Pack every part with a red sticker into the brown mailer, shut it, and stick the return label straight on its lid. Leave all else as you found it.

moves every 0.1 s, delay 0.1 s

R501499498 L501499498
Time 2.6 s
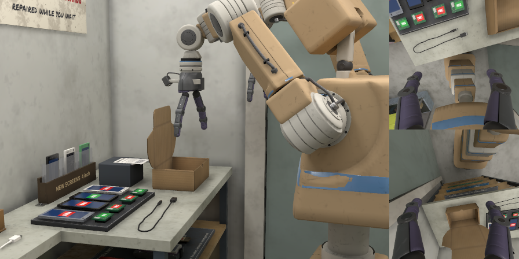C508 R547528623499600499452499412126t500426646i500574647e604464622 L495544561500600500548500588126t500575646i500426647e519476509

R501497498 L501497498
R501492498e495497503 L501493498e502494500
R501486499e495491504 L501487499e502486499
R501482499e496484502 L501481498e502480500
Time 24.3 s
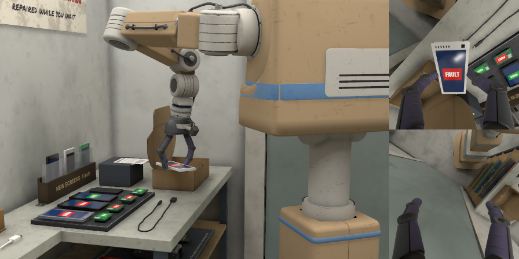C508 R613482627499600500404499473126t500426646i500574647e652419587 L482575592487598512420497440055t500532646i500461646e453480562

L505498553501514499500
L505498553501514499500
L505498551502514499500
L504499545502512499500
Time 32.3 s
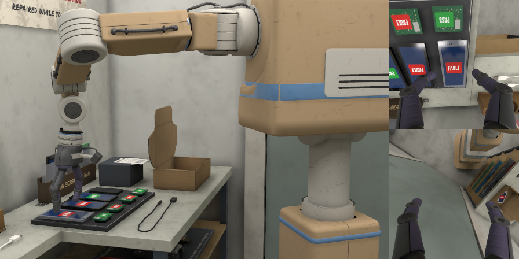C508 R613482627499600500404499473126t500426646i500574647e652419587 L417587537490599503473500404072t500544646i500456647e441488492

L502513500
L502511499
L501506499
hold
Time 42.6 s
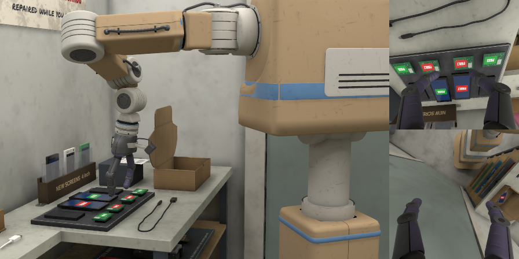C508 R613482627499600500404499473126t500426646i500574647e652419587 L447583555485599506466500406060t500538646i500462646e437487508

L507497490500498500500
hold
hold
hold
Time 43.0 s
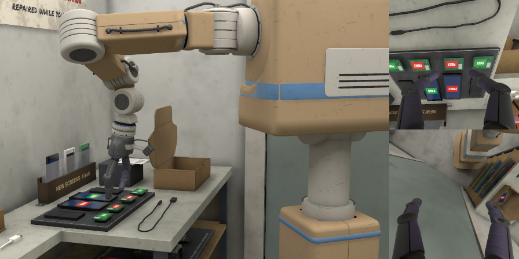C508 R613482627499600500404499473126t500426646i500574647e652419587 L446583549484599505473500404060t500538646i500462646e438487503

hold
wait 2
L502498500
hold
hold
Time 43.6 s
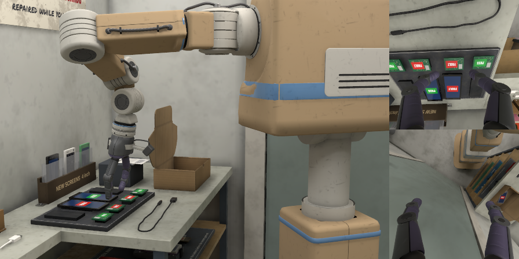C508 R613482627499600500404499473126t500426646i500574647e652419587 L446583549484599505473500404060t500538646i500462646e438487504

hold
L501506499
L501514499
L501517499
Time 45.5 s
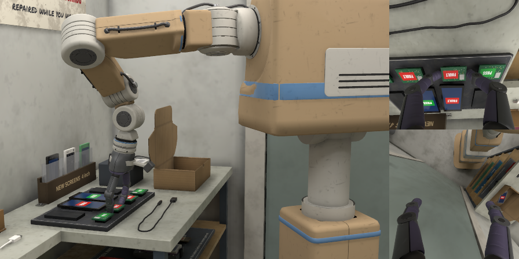C508 R613482627499600500404499473126t500426646i500574647e652419587 L446593549483598505473500404047t500532646i500468646e438490508

Lt500489497i500516496
Lt500488497i500516496
Li500516496
L501497500
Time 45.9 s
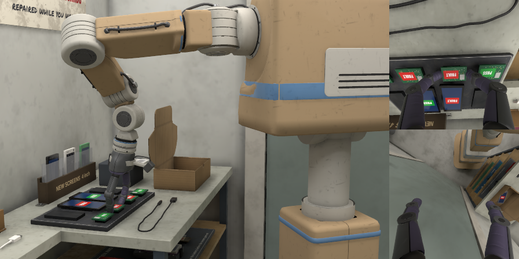C508 R613482627499600500404499473126t500426646i500574647e652419587 L446593549483598505473500404045t500531646i500470646e438490508

L501487500
L502476501
L506471504
L511472509
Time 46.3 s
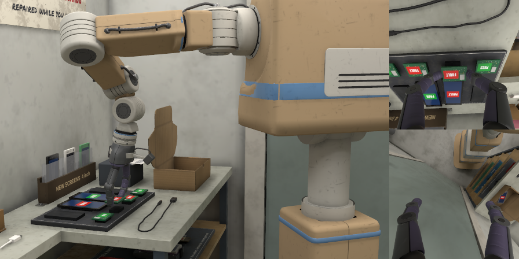C508 R613482627499600500404499473126t500426646i500574647e652419587 L446587550483598505473500404045t500531646i500470646e438488506

L519478521
L528486532
L535491539e503497567
L537493540e509491570
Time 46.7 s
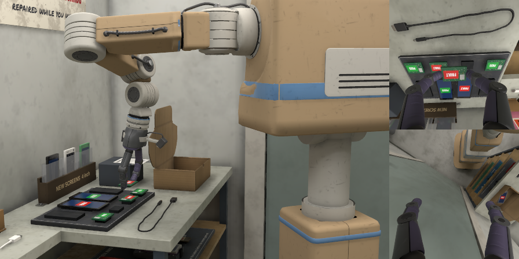C508 R613482627499600500404499473126t500426646i500574647e652419587 L455579560483598505473500404045t500531646i500470646e437487518

L537492541500499499500e517483570
L535492540500499499500e523484563
L533493543e528489558
L531494546e531493551
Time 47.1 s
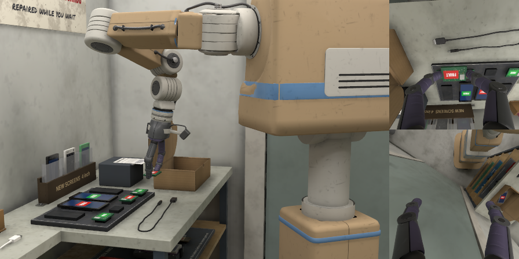C508 R613482627499600500404499473126t500426646i500574647e652419587 L468577576483598504473500404045t500531646i500470646e443482546

L526495547e531490543
L522496549e532491538
L519496551501500500500
L516498551
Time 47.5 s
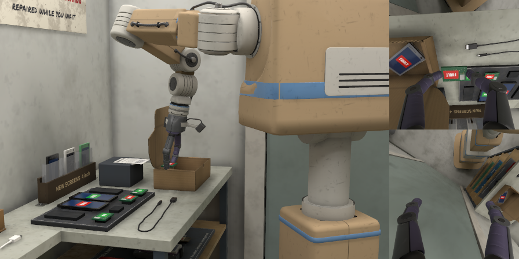C508 R613482627499600500404499473126t500426646i500574647e652419587 L480575600483598504474499404045t500531646i500470646e456478566

L514498551
L512498551
L511498549
L510499545
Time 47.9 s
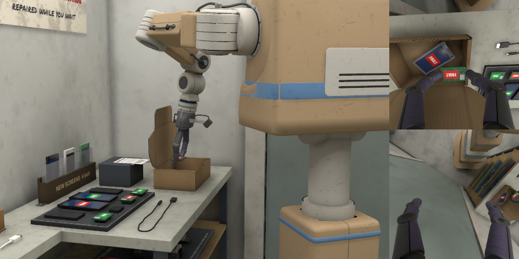C508 R613482627499600500404499473126t500426646i500574647e652419587 L486575622483599503474499404045t500531646i500470646e471479579

L508502532
L504505520
L501504508
hold
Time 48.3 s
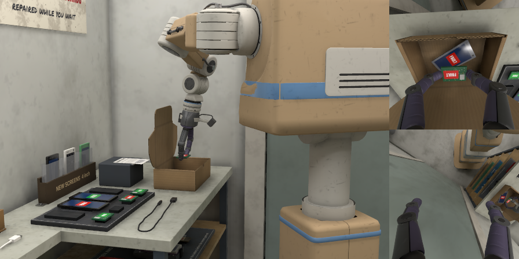C508 R613482627499600500404499473126t500426646i500574647e652419587 L489577635483599504474499404045t500531646i500470646e486484586

hold
hold
L500498499
hold
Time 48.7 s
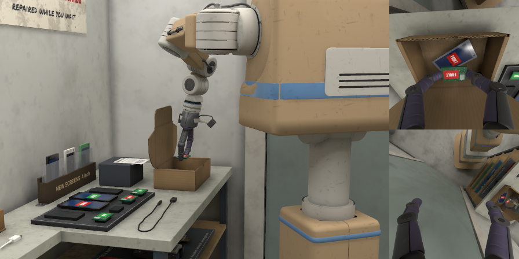C508 R613482627499600500404499473126t500426646i500574647e652419587 L488577635483598504474500404045t500531646i500470646e486484586

L500505498500499500500
L499517498
L499525498
L500527498
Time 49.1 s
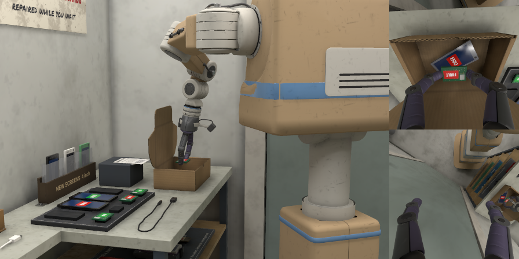C508 R613482627499600500404499473126t500426646i500574647e652419587 L488581636483599504474500403045t500531646i500470646e488487586

L500524498
L500519498
L500512498
hold
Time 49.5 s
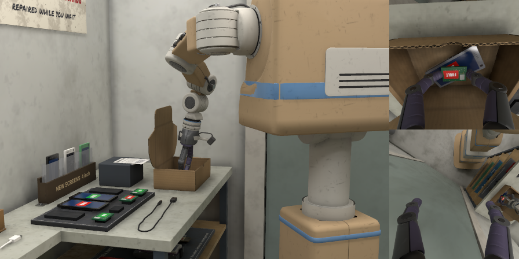C508 R613482627499600500404499473126t500426646i500574647e652419587 L488592636483599504475499403045t500531646i500470646e491495586

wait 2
L500499498
Lt500491498i500512497
Lt500497499i500504499
Lt500501500i500499500
Lt500503500i500497500
Lt500504500i500495500
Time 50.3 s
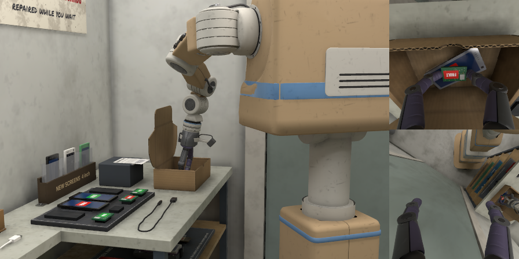C508 R613482627499600500404499473126t500426646i500574647e652419587 L488593636483598504474500403047t500532646i500469646e491496586

Li500496500
hold
Li500497500
L500497498
L500491498i500497501
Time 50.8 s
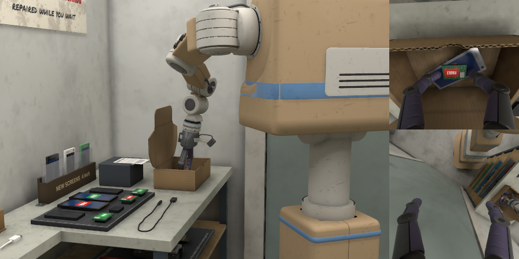C508 R613482627499600500404499473126t500426646i500574647e652419587 L488593636483598504474500403054t500536646i500466646e491496586

L500484498i500499501
L500478498t500501500
L500475498
L500477497
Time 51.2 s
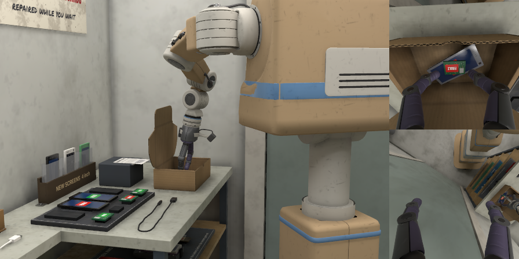C508 R613482627499600500404499473126t500426646i500574647e652419587 L488587636483598505474500403057t500536646i500463647e489492586

L500482498
L500490498
hold
hold
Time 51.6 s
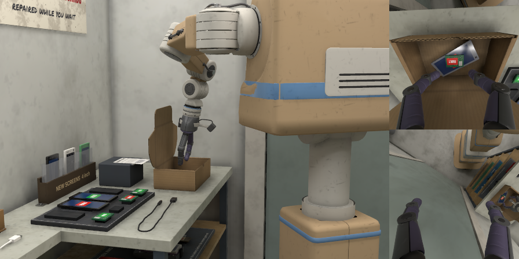C508 R613482627499600500404499473126t500426646i500574647e652419587 L488580636483598504474500403057t500537646i500463647e487487586

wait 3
L499499497
hold
L499499497
hold
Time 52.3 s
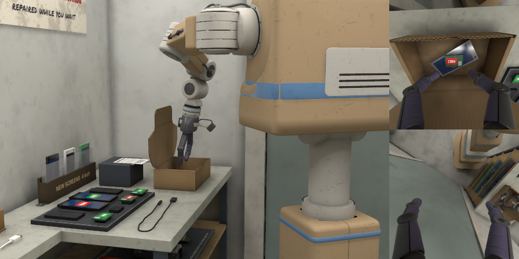C508 R613482627499600500404499473126t500426646i500574647e652419587 L488581635483598504474500403057t500537646i500463647e487487586

hold
L499493491500503500500t500506501i500494500
L497487483500506500500t500518501i500482500e480485493
L493489472500511500500t500528500i500471500e469482487
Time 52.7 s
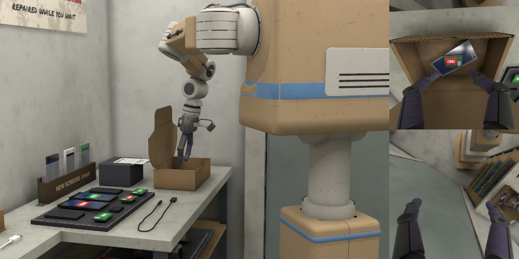C508 R613482627499600500404499473126t500426646i500574647e652419587 L488580635483599504474500403057t500537646i500463647e485486585

L491494461500516500500t500530500i500469500
L490497455500518500500t500518500i500478499
L490497454499519500500
L490497453499519500500t500505499
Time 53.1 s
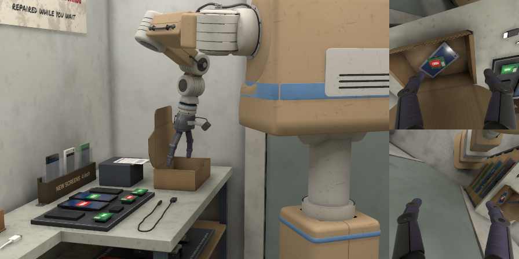C508 R613482627499600500404499473126t500426646i500574647e652419587 L484577620484598509453500412126t500571647i500429647e469480577

L490497453499519500500t500504499
L489497455499520500500t500502499
L487498456499520500500t500499500e472497467
L483498460499519500500e473499463
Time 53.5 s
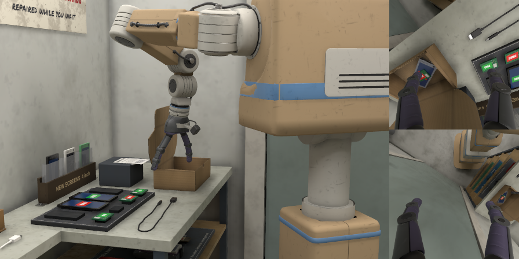C508 R613482627499600500404499473126t500426646i500574647e652419587 L480576601487598513430500429126t500576646i500426647e454478564

L478498464499519500500e471508454
L473499466499519500500e472511446
L469500470500519500500e478507445
L465500473500519500500e482510442
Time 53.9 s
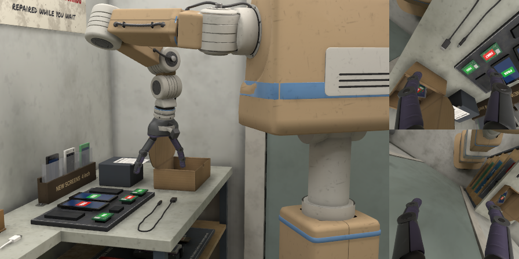C508 R613482627499600500404499473126t500426646i500574647e652419587 L471576585491598515413500451126t500575646i500426647e442480544

L461499475499519500500
L459500476499520501500
L459500478500520501500
L459500479500519501500
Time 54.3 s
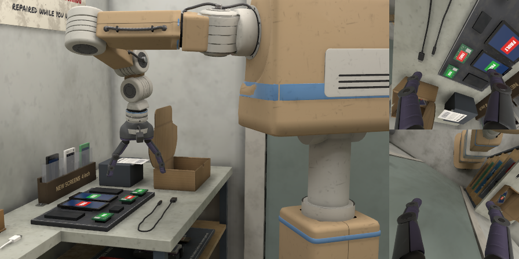C508 R613482627499600500404499473126t500426646i500574647e652419587 L454576574497598517402500478126t500575646i500426647e437484518

L459500479500520501500
L460500478500520501500
L460500478500519501500
L463503480500518501500
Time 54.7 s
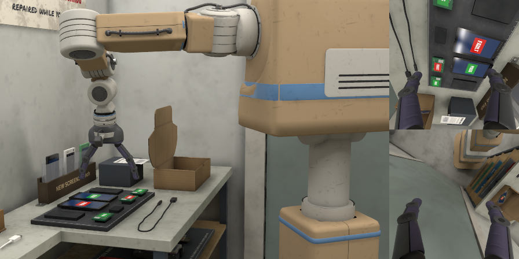C508 R613482627499600500404499473126t500426646i500574647e652419587 L438577566501598518400500503126t500574646i500426647e438487503

L467506483500516501500
L478512488500511501500
L490516493499506501500
L498510498
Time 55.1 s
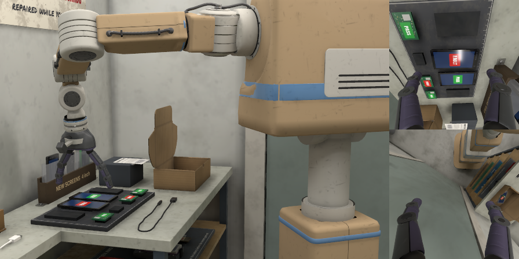C508 R613482627499600500404499473126t500426646i500574647e652419587 L422581558506598517404500529126t500574646i500426647e438487502

hold
hold
hold
L501498499
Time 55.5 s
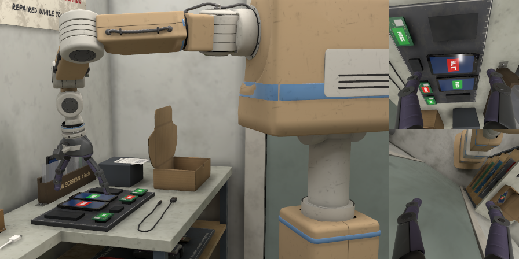C508 R613482627499600500404499473126t500426646i500574647e652419587 L422584557505599516405500530126t500574646i500426647e438487503

hold
L502498500
L503498501
L502497501
hold
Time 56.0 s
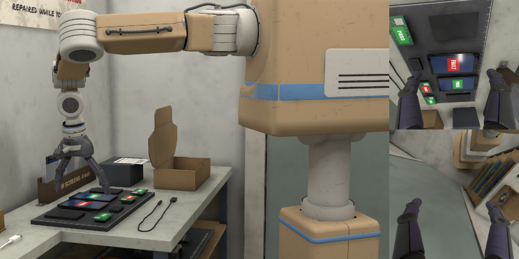C508 R613482627499600500404499473126t500426646i500574647e652419587 L422584558505599516405500530126t500574646i500426647e438487503

hold
hold
L502507499
L502515499
L502517499
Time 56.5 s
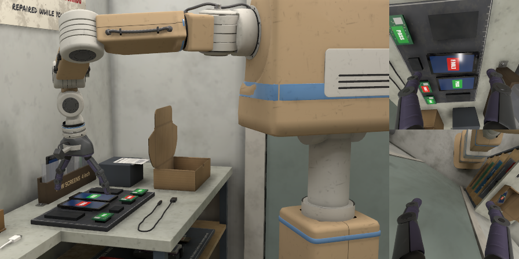C508 R613482627499600500404499473126t500426646i500574647e652419587 L422585558505599516405500530126t500574646i500426647e438487504

L501514499501500500500
L501513499
L502511499
L502505499
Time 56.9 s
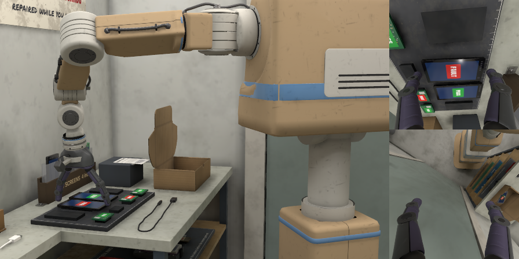C508 R613482627499600500404499473126t500426646i500574647e652419587 L422592558506598517405500530126t500574646i500426647e438488507

L501501499
hold
L501498499
Lt500495500i500506500
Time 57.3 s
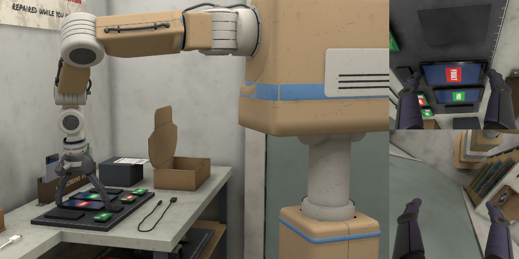C508 R613482627499600500404499473126t500426646i500574647e652419587 L422594558505598517405500530126t500574646i500425646e437489508

hold
Lt500495500i500505500
Lt500496500i500505500
Lt500496502i500508503
Lt500491503i500517504
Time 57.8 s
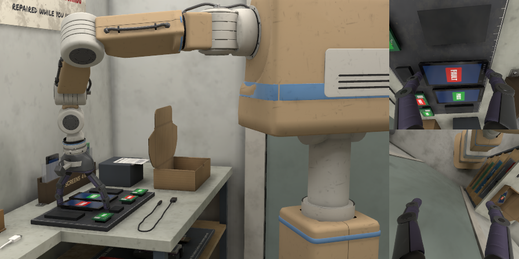C508 R613482627499600500404499473126t500426646i500574647e652419587 L422594558505598517405500530124t500570646i500430646e437489508

Lt500486504i500524505
hold
L501497500t500485503i500524504
L501488500
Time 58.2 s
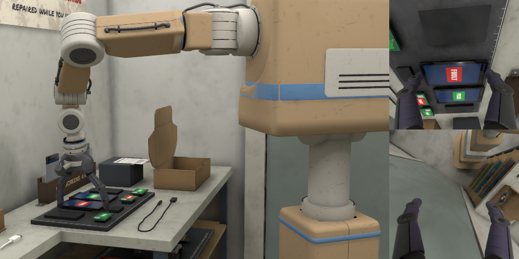C508 R613482627499600500404499473126t500426646i500574647e652419587 L422594558505598517405500530121t500569647i500432647e437489508

L502477500
L506470501500498500500
L513470505500495500500
L524478511500490500500
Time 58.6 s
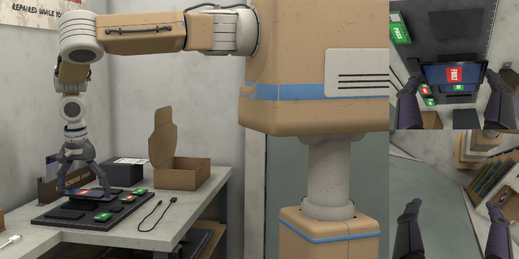C508 R613482627499600500404499473126t500426646i500574647e652419587 L423585559505598517404500528121t500569647i500432647e438488504

L534487517500485500500
L539493519500482500500
L543494520500481499500
L543494520500481499500
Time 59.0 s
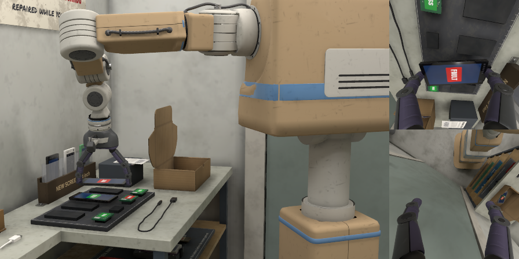C508 R613482627499600500404499473126t500426646i500574647e652419587 L437580566500598518400499506120t500569647i500432647e438487504

L543494520500481499500
L543494520500481499500
L544493521500480499500e502495548
L543494522500480500500e505494554
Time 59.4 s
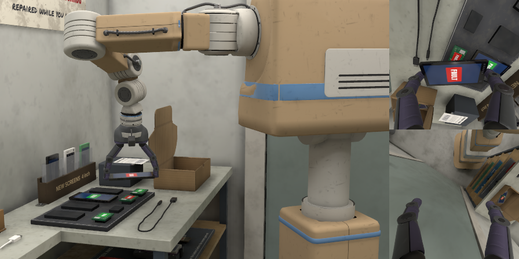C508 R613482627499600500404499473126t500426646i500574647e652419587 L455578575496598517402500478121t500569647i500432647e437486517

L541494522500481500500e510495557
L538495524500481499500e516495556
L533495527500481499500
L528495531500481499500
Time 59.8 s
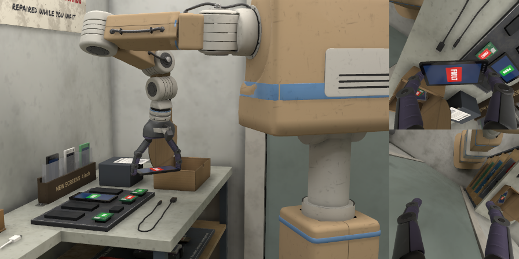C508 R613482627499600500404499473126t500426646i500574647e652419587 L470577584492598515411500455121t500569647i500432647e441484541

L524496533500481500500
L520497538501480500500
L516498540501480500500e531494539
L513498542500481500500e533493536
